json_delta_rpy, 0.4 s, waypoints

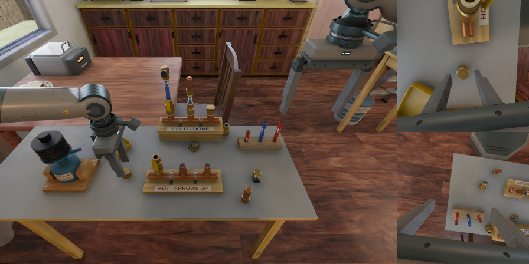R 549 -293 286, 0 0 -100, 0 100 0, 128. L 535 251 58, 0 0 -100, -100 -5 0, 51. Base. Head 0 43. Camera 138 0 588, 73 0 -69, 0 -100 0

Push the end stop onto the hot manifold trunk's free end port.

{"right": {"position": {"x": -0.1, "y": -0.3, "z": -0.2}}, "left": {"position": {"x": -0.4, "y": -0.1, "z": -38.3}, "rotation": {"roll": 0.0, "pitch": -0.1, "yaw": -2.6}}}
